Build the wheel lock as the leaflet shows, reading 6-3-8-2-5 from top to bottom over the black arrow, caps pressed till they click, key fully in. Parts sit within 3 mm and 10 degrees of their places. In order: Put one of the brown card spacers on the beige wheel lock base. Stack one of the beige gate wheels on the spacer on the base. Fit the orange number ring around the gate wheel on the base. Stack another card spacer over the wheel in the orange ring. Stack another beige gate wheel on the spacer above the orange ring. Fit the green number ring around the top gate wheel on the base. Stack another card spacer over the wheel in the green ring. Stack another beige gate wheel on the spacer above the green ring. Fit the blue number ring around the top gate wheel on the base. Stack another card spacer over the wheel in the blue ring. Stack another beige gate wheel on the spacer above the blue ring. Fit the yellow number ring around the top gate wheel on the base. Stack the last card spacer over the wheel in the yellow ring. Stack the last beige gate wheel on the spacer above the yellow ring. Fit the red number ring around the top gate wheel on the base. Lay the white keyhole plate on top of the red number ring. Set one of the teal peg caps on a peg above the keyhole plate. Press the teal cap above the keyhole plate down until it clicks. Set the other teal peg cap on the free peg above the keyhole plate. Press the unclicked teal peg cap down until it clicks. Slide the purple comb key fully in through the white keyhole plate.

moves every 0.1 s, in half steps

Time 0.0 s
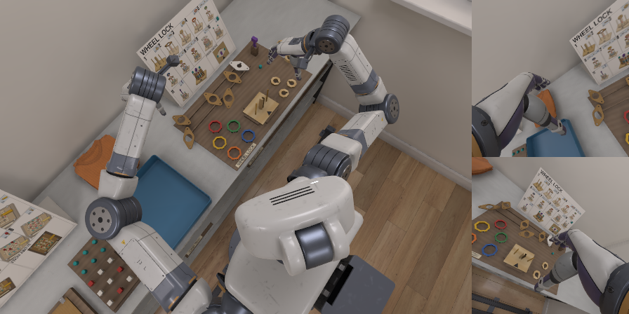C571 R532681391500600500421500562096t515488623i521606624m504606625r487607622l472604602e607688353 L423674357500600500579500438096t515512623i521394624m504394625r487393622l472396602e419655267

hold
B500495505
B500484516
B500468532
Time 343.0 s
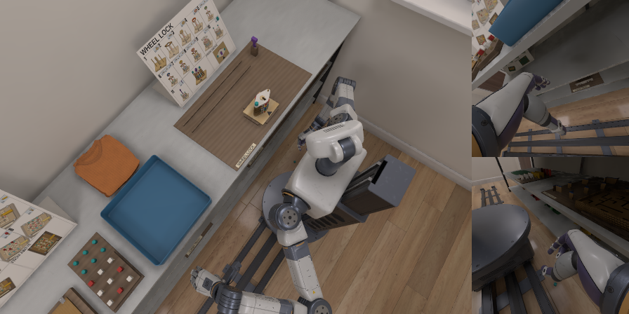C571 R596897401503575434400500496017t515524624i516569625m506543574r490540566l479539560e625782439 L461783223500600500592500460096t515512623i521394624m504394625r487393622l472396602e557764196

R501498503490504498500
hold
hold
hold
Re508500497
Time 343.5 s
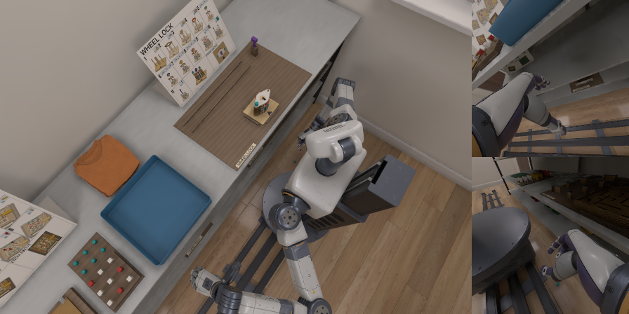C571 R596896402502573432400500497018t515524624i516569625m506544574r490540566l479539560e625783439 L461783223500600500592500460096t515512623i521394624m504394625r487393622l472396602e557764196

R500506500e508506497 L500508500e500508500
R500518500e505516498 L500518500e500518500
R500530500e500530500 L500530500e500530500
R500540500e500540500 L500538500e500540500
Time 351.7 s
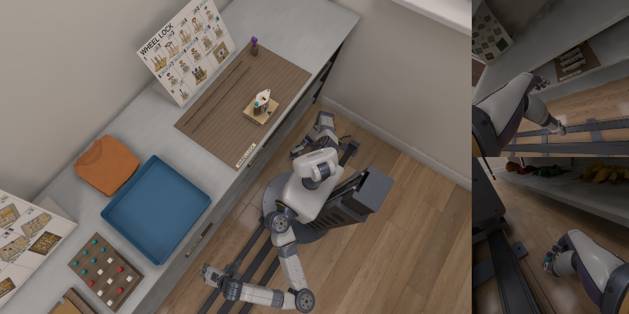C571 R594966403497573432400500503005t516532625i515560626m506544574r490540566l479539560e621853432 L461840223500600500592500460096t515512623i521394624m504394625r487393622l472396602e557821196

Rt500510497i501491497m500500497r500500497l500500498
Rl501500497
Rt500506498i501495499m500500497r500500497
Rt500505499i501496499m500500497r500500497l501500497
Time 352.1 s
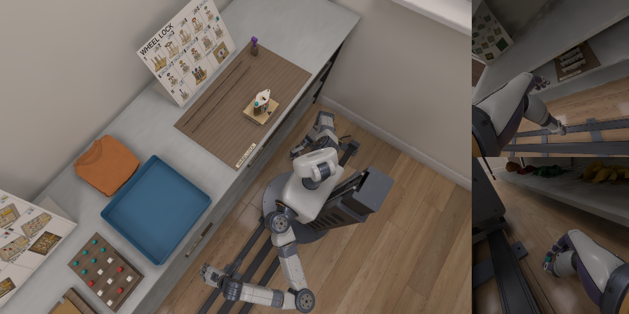C571 R594966403497573432400500503004t516533625i516559626m506544571r490540563l479539557e621853432 L461840223500600500592500460096t515512623i521394624m504394625r487393622l472396602e557821196

Rm500500497
Rm500500497r500501498l500501499
Rt500505498l500501499
R500500500
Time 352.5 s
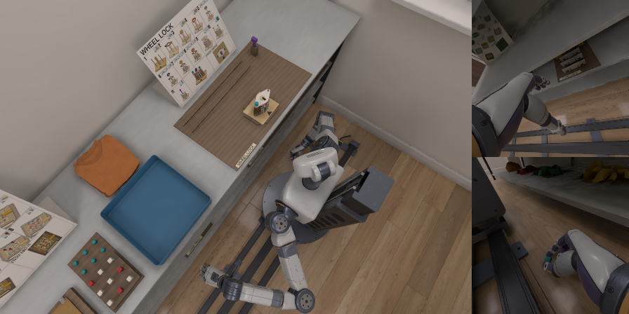C571 R594966403497573432400500503004t515533625i516559626m506544568r490541560l479540555e621853432 L461840223500600500592500460096t515512623i521394624m504394625r487393622l472396602e557821196

R500496500
R500490500
R500486500
R500482500
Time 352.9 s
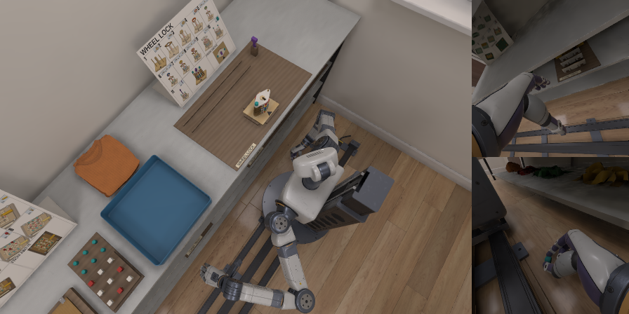C571 R594964403497573432400500503004t515533624i516559626m506544568r490541560l479540554e622852433 L461840223500600500592500460096t515512623i521394624m504394625r487393622l472396602e557821196

R498478499
R500474500
R500472500
R501476498
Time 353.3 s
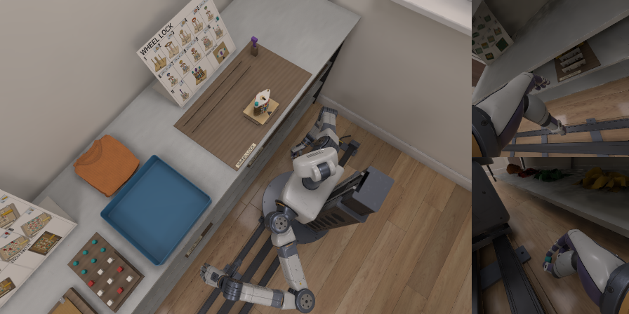C571 R594960403497573432400500503004t515533624i516559626m506544568r490541560l479540554e624847435 L461840223500600500592500460096t515512623i521394624m504394625r487393622l472396602e557821196

R500480500
R500488500
hold
Rt502505499
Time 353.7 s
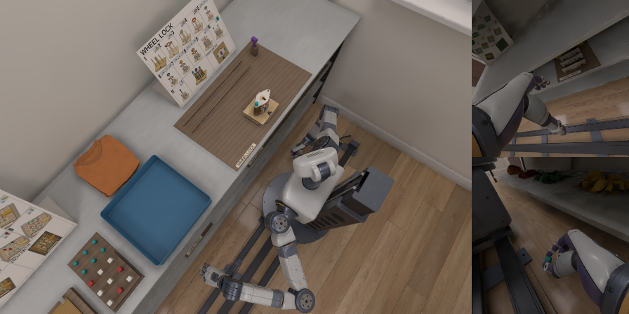C571 R594958403497573432400500503004t515533624i516559626m506544568r490541560l479540554e625845436 L461840223500600500592500460096t515512623i521394624m504394625r487393622l472396602e557821196

hold
hold
R500498500 L500498500
R500494500 L500494500
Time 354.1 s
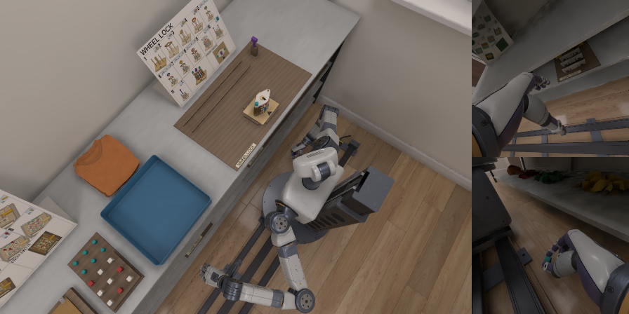C571 R594957403497573432400500503004t516533624i516559626m506544568r490541560l479540554e625845436 L461840223500600500592500460096t515512623i521394624m504394625r487393622l472396602e557821196

R500486500e500486500 L500488500e500486500
R500480500e498478499 L500480500e500478500
R500472500e496470498 L500472500e502468501
R500466500e498466499 L500466500e500466500
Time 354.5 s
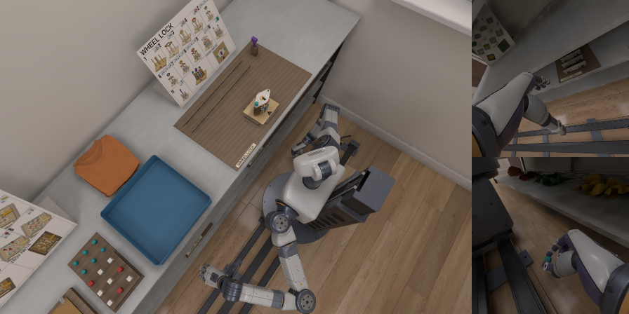C571 R594953403497573432400500503004t516533624i516559626m506544568r490541560l479540554e625841437 L461836223500600500592500460096t515512623i521394624m504394625r487393622l472396602e557818196

R500458500e500456500 L500458500e500458500
R500450500e502450501 L500450500e498454499
R500444500e503444503 L500444500e498448499
R499442502e505440504 L500442500e496446498
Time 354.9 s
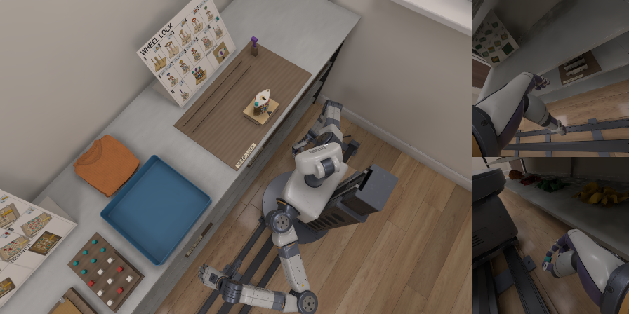C571 R594943403497573432400500503004t516533624i516559626m506544568r490541560l479540554e626832437 L461826223500600500592500460096t515512623i521394624m504394625r487393622l472396602e557809195

R500448500e504448502 L500448500e498450499
R500450500e502450501 L500450500e498452499
R501452498e500452500 L500452500e500452500
R500452500e500452500 L500452500e500452500
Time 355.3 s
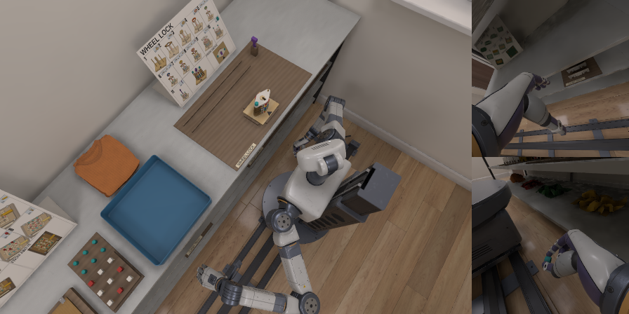C571 R594934403497573432400500503004t516533624i516559626m506544568r490541560l479540554e626822437 L461817223500600500592500460096t515512623i521394624m504394625r487393622l472396602e556800195

R500454500e500454500 L500454500e500452500
R500456500e500454500 L500454500e500454500
R500458500e500456500 L500456500e500456500
R500458500e500456500 L500456500e500458500
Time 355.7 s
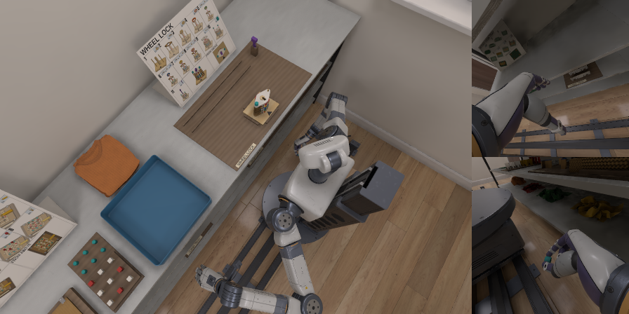C571 R594925403497573432400500503004t516533624i516559626m506544568r490541560l479540554e626813437 L461808223500600500592500460096t515512623i521394624m504394625r487393622l472396602e556791195

R500456500e500456500 L500458500e500458500
R500456500e500454500 L500456500e500456500
R500458500e498458499 L500460500e500456500
R500460500t499504499e498458499 L500460500e500458500
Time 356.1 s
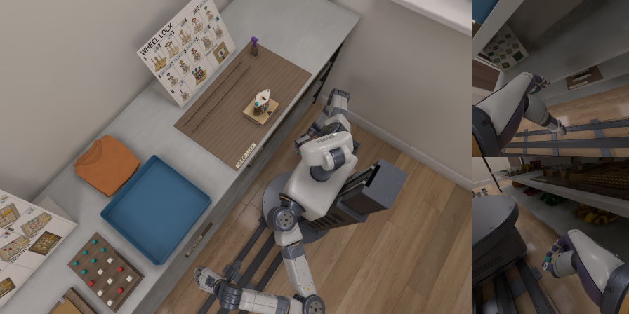C571 R594917403497573432400500503004t516533624i516559626m506544568r490541560l479540554e626805437 L461800223500600500592500460096t515512623i521394624m504394625r487393622l472396602e556783195

R500458500e500458500 L500458500e500458500
R500458500e500458500 L500458500e500458500
R500458500e500456500 L500456500e500458500
R500456500e500456500 L500456500e500456500
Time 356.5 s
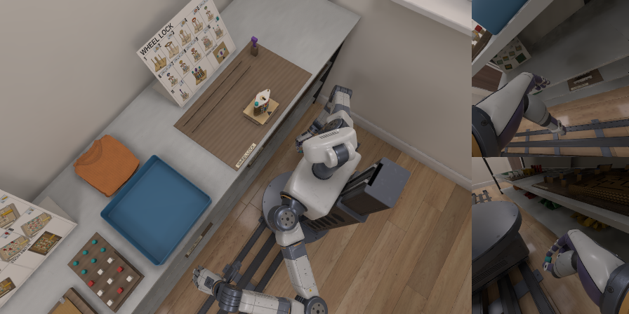C571 R594909403497573432400500503004t515533624i516559626m506544568r490541560l479540554e626797437 L461792222500600500592500460096t515512623i521394624m504394625r487393622l472396602e556775195

R500454500e500454500 L500454500e500456500
R500454500e500454500 L500454500e500454500
R500456500e500454500 L500456500e500454500
R500458500e498458499 L500460500e500456500
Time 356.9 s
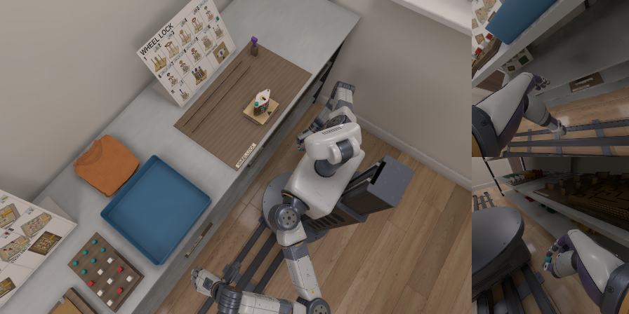C571 R594901403497573432400500503004t515533624i516559626m506544568r490541560l479540554e626789437 L461784223500600500592500460096t515512623i521394624m504394625r487393622l472396602e556767195

R500458500e498458499 L500458500e500456500
R500458500e498456499 L500458500e500458500
R500456500t501505499e500456500 L500456500e500456500
R502456501e500456500 L500456500e500456500
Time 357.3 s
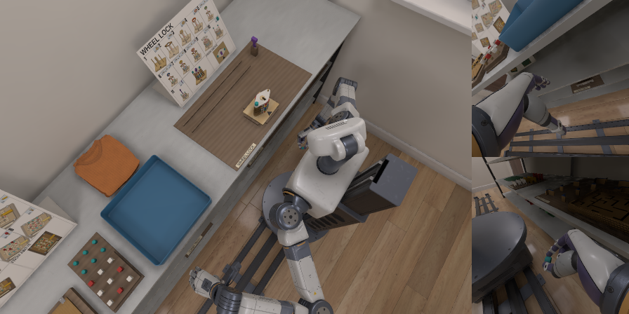C571 R594893403497573432400500503004t515533624i516559626m506544568r490541560l479540554e626781437 L461776223500600500592500460096t515512623i521394624m504394625r487393622l472396602e556759195

R500454500e502452501 L500452500e500454500
R500454500e502454501 L500454500e500456500
R500456500e500456500 L500456500e500458500
R500456500e500456500 L500456500e500456500
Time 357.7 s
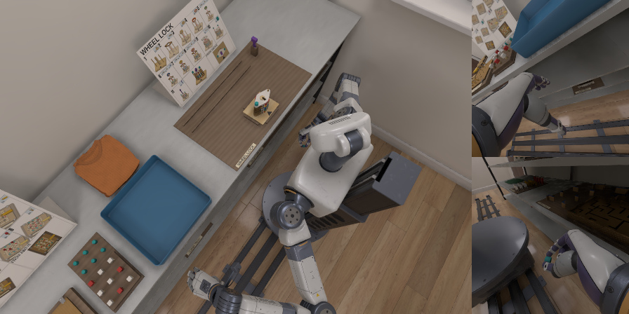C571 R594884403497573432400500503004t516533625i516559626m506544568r490541560l479540554e626772437 L461767223500600500592500460096t515512623i521394624m504394625r487393622l472396602e556750195

R500458500e498458499 L500458500e500456500
R500458500e500456500 L500458500e500456500
R501460498e498458499 L500460500e500458500
R500456500e500456500 L500456500e500458500
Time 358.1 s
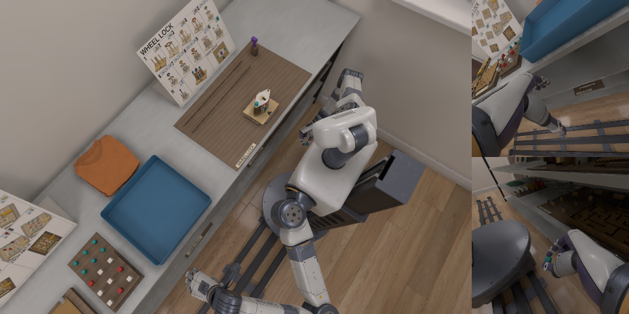C571 R594876403497573432400500503004t516533625i516559626m506544568r490541560l479540554e626764437 L461759223500600500592500460096t515512623i521394624m504394625r487393622l472396602e556742195

R500454500e500454500 L500454500e500456500
R500454500e501454498 L500454500e500454500
R500454500e500452500 L500454500e500452500
R500454500e500454500 L500456500e500454500
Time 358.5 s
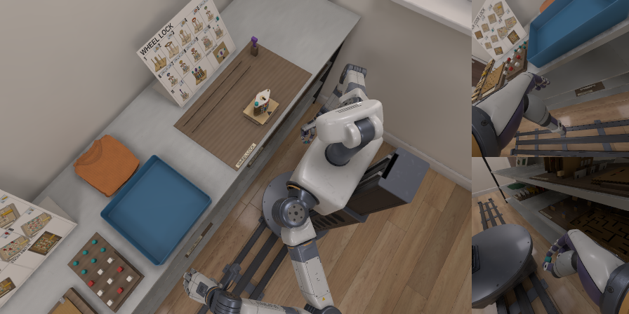C571 R594868403497573432400500503004t516533625i516559626m506544568r490541560l479540554e626756437 L461750223500600500592500460096t515512623i521394624m504394625r487393622l472396602e556734195

R500454500e500454500 L500454500e500456500
R500458500e499456497 L500456500e502456501
R500464500e495462496 L500462500e502458501
R500470500e494470495 L500472500e504464502
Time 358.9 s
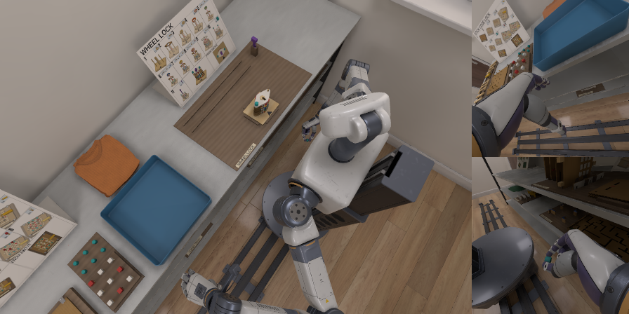C571 R594860403497573432400500503004t516533625i516559626m506544568r490541560l479540554e626748437 L461743223500600500592500460096t515512623i521394624m504394625r487393622l472396602e557725195

R500476500e496476498 L500478500e503474503
R500486500e498484499 L500486500e502484501
hold
hold
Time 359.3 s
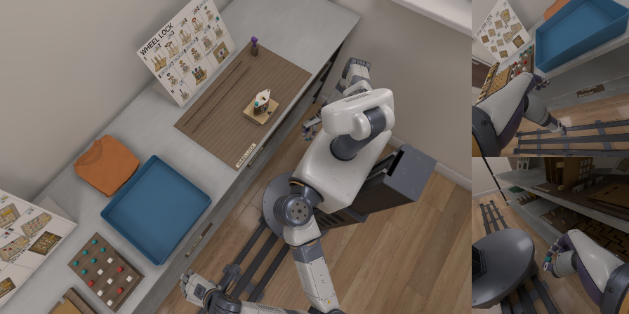C571 R594858403497573432400500503004t516533625i516559626m506544568r490541560l479540554e625745436 L461740223500600500592500460096t515512623i521394624m504394625r487393622l472396602e557722196

hold
R500498500 L500498500
R500492500e502492501 L500494500e500494500
R500484500e502484501 L500484500e500486500
R500472500e500472500 L500474500e500474500
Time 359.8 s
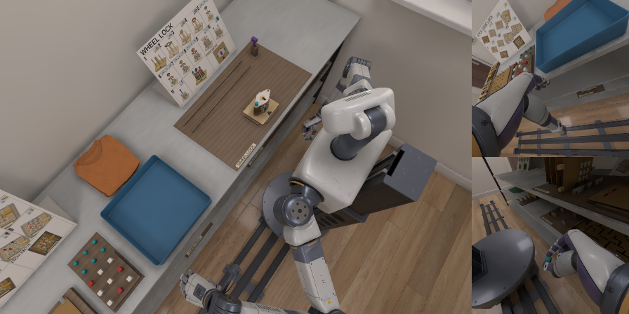C571 R594856403497573432400500503004t516533625i516559626m506544568r490541560l479540554e625743437 L461739223500600500592500460096t515512623i521394624m504394625r487393622l472396602e557720196

R500464500e500462500 L500464500e500462500
R500452500e502452501 L500454500e498454499
R500444500e505444504 L500444500e498448499
R500444500e505442504 L500442500e496450498
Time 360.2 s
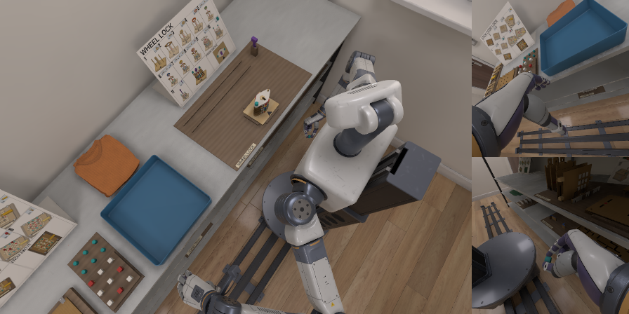C571 R594847403497573432400500504004t516533625i516559626m506544568r490541560l479540554e626735437 L461730223500600500592500460096t515512623i521394624m504394625r487393622l472396602e557713195

R500450500e504448502 L500448500e498452499
R500454500e500452500 L500452500e500454500
R500452500e500452500 L500452500e500452500
R500454500e498454499 L500454500e500454500
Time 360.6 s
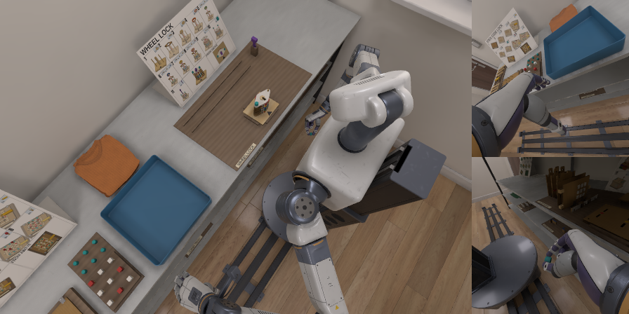C571 R594838403497573432400500503004t516533625i516559626m506544568r490541560l479540554e626726437 L461720223500600500592500460096t515512623i521394624m504394625r487393622l472396602e556704195

R500454500e500452500 L500454500e500452500
R500456500e500454500 L500456500e500454500
R500456500e500456500 L500456500e500456500
R500456500e500456500 L500456500e500456500
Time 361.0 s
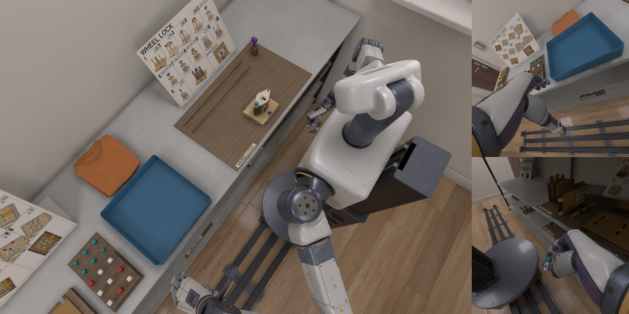C571 R594829403497573432400500503004t516533625i516559626m506544568r490541560l479540554e626717437 L461712223500600500592500460096t515512623i521394624m504394625r487393622l472396602e557695195

R500456500e500456500 L500456500e500456500
R500458500e500456500 L500458500e500456500
R500458500e500458500 L500458500e500458500
R500458500e500458500 L500458500e500458500
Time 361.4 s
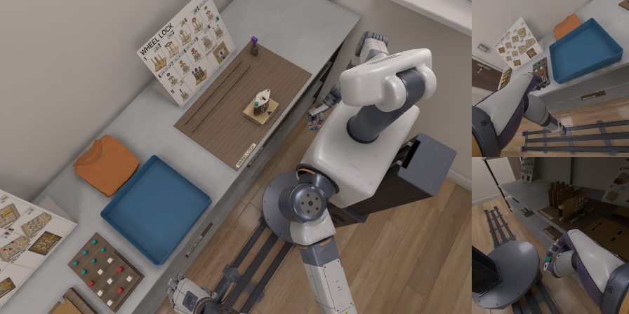C571 R594821403497573432400500503004t516533625i516559626m506544568r490541560l479540554e626709437 L461704223500600500592500460096t515512623i521394624m504394625r487393622l472396602e557687195

R500456500e500456500 L500456500e500458500
R500454500e500454500 L500454500e500456500
R500454500e500454500 L500454500e500454500
R500458500e498456499 L500458500e500456500
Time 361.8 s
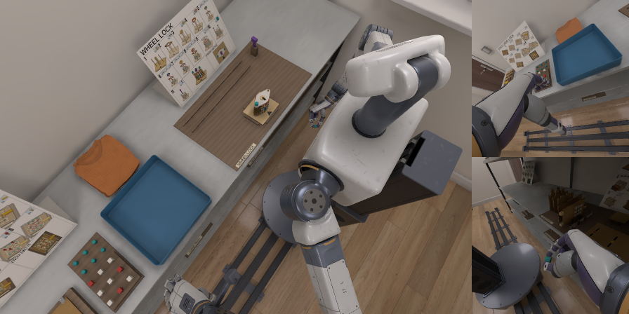C571 R594813403497573432400500503004t516533625i516559626m506544568r490541560l479540554e626701437 L461695223500600500592500460096t515512623i521394624m504394625r487393622l472396602e556679195

R500458500e498456499 L500458500e500456500
R500456500e500456500 L500456500e500456500
R500454500e500454500 L500454500e500456500
R500458500e499456497 L500458500e500456500
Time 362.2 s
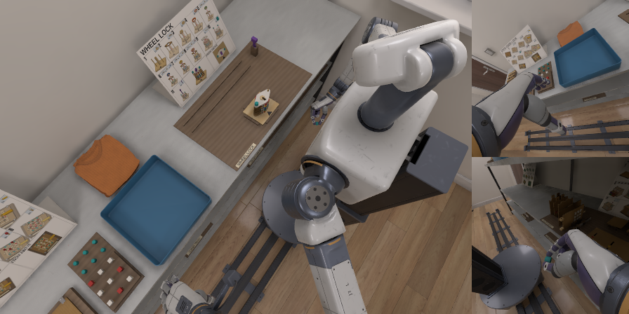C571 R594804403497573432400500503004t516533625i516559626m506544568r490541560l479540554e626693437 L461687223500600500592500460096t515512623i521394624m504394625r487393622l472396602e557670195

R500464500e495464496 L500464500e504458502
R501476498e494474495 L500476500e504468502
R500486500e495486498 L500486500
hold
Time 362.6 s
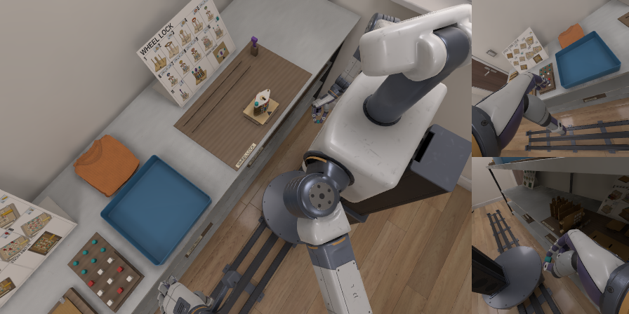C571 R594800403497573432400500503004t516533625i516559626m506544568r490541560l479540554e625687436 L461683223500600500592500460096t515512623i521394624m504394625r487393622l472396602e557664196

hold
hold
R500490500504500502500
R500480500507498503500
R500464500513494506500
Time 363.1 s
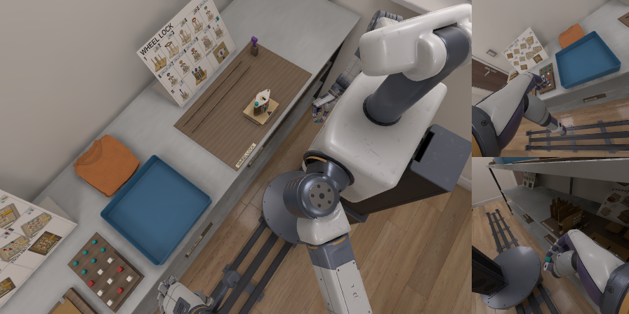C571 R594798403497575434400498503004t516533625i516559626m506544568r490541560l479540554e626685437 L461683223500600500592500460096t515512623i521394624m504394625r487393622l472396602e557664196

R500448500516490509500
R500426500523488512500
R498408499528484515500
R498398499532482517500
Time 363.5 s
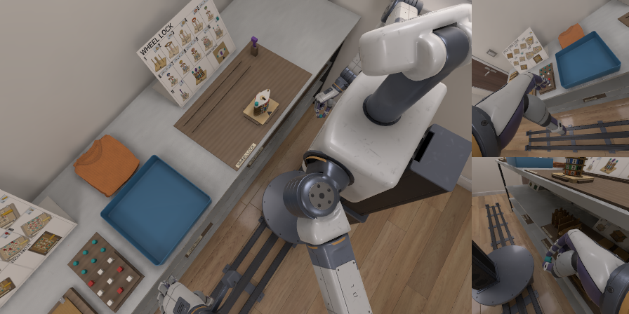C571 R594784403496584446401491493004t516533625i516559626m506544568r490541560l479540554e635672440 L461683223500600500592500460096t515512623i521394624m504394625r487393622l472396602e557664196

R496396500534482517500
R492398503533482519500t501505499i500495498
R487400505531482518500
R482402512531482518500i500496499
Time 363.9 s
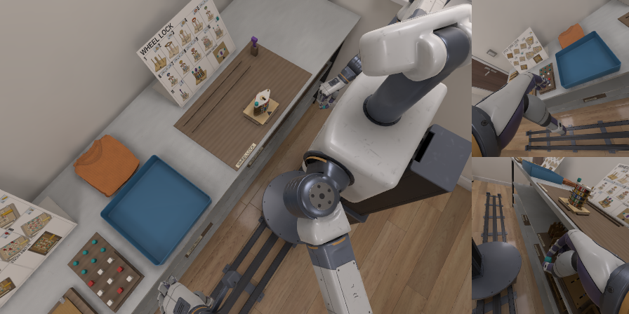C571 R592766405491593465404482478004t516532625i516559625m506544568r490541560l479540554e648653436 L461683223500600500592500460096t515512623i521394624m504394625r487393622l472396602e557664196

R478406514532484517500
R470408517534484517500
R462412520532482517500i501495498
R455420528532482517500
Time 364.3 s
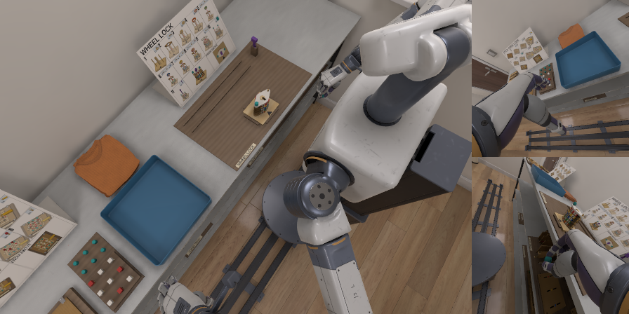C571 R586749409483597485409479463004t516533625i516559625m506544568r490541560l479540554e657640429 L461683222500600500592500460096t515512623i521394624m504394625r487393622l472396602e557664196

R448428534532482517500
R439438538531482518500t501506498i501495498m500500499e513480486
R434448541531482518500t501508498i501494498m500500498r499501499l500501499
R429460547533482519500i501493498m500500497r499501498l500501498
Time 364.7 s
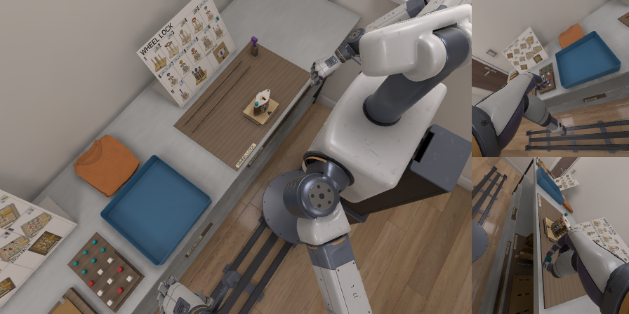C571 R574737417473596503417478448004t516533625i516559625m506544567r490542560l479541554e660635427 L461683223500600500592500460096t515512623i521394624m504394625r487393622l472396602e557664196

R424470547534484517500t501509498i501491498r500501497
R423482551534484517500t501510497i501490497m500501498l500501498
R421492550534484517500t501508497i501492497m500501498r500501498
R422504553533482519500t501507498i501493498
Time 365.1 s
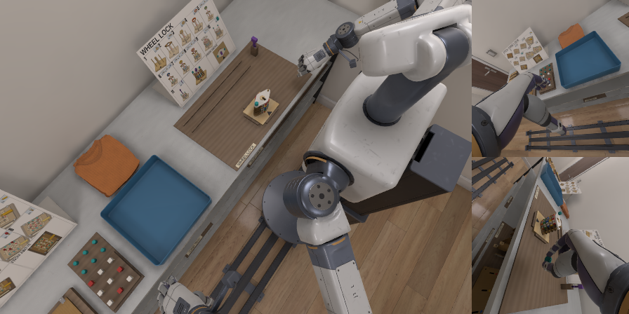C571 R559734427461590520426482435004t516533624i516559625m506545564r490543557l478542552e656639431 L461683223500600500592500460096t515512623i521394624m504394625r487393622l472396602e557664196

R422512553533482519500t500504499i500497499m500500501r499500500l500499501
R423522551534482517500m500499502r500499502
R426532548534484517500m500499503l501499502
R429544547534484517500r500499502
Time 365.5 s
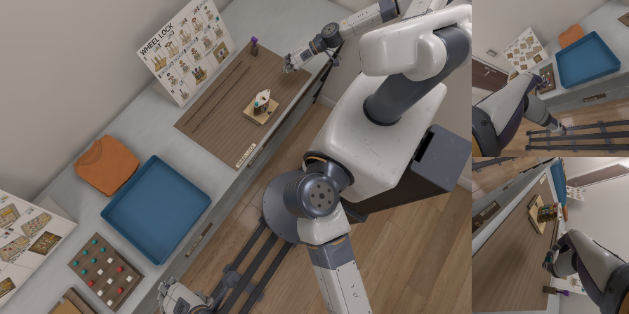C571 R544738437448579533436489424004t516533625i516560625m506544566r490542559l478541553e648649437 L461683223500600500592500460096t515512623i521394624m504394625r487393622l472396602e557664196

R437554544532484517500t501505499i501495499m500500502
R450556534529484513500r500500501l500500501
R464550526526488511500
R480536515517492510500t501507498i501493498m500500499
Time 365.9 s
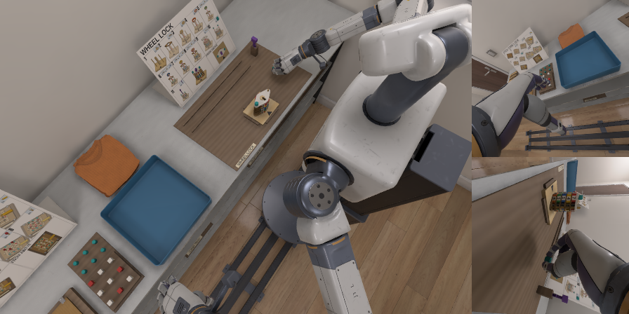C571 R535748444439567541443498418004t516533625i516559626m506544567r490542560l478541554e640661440 L461683223500600500592500460096t515512623i521394624m504394625r487393622l472396602e557664196

R490526509510494507500t500504499i500495499
Rm500499500
R497504501m500500501
hold
hold
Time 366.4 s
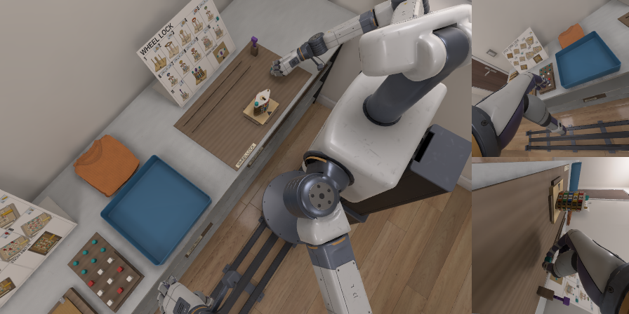C571 R534750445436565541445500416004t516533625i516559626m507544567r490542560l478541554e639665440 L461683223500600500592500460096t515512623i521394624m504394625r487393622l472396602e557664196

hold
R500498500495502496500
R500498500489506491500
R500494500475512482500
R503492499463516475500
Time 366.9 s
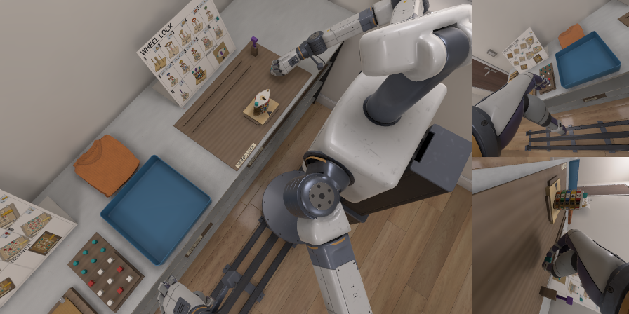C571 R534750444441571539442497418004t516533625i516559626m507544567r490542560l478541554e637663441 L461683223500600500592500460096t515512623i521394624m504394625r487393622l472396602e557664196

R503490499454520471500
R504492500447522466500
R504494500445524462500
R504496502442526459500
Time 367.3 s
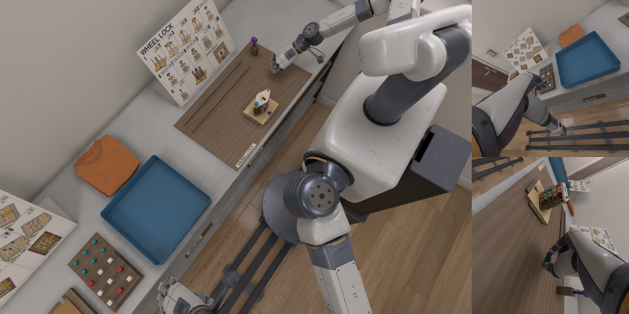C571 R536749443462591519430486430004t516533625i516559626m507544567r490542560l478541554e631656445 L461683223500600500592500460096t515512623i521394624m504394625r487393622l472396602e557664196

R504500502440528458500
R504502502438528457500
R504504502438526457500
R504508502437526459500
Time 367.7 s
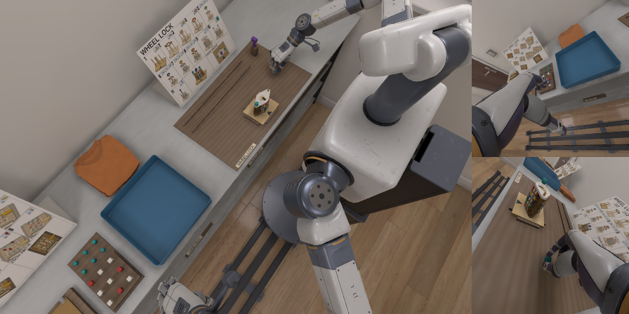C571 R538750442489598486415483449004t516533625i516559626m507544567r490542560l478541554e621654448 L461683223500600500592500460096t515512623i521394624m504394625r487393622l472396602e557664196

R504512500437526459500i501495498
R506516501440526458500
R505514502444524459500
R506516501450522465500t499505499
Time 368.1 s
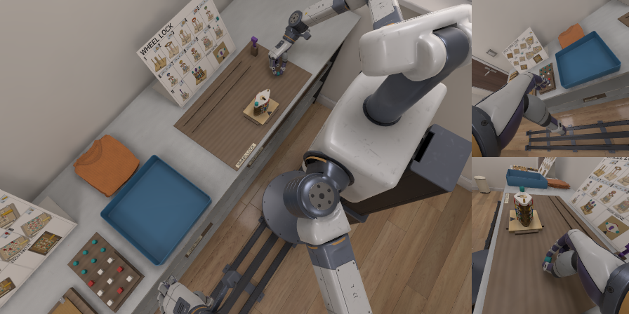C571 R539752441509585449405492470004t516532625i516559625m507544568r490542560l478541554e609658450 L461683223500600500592500460096t515512623i521394624m504394625r487393622l472396602e557664196

R504512500461518474500
R503510499475512482500
R502504501486506492500
hold
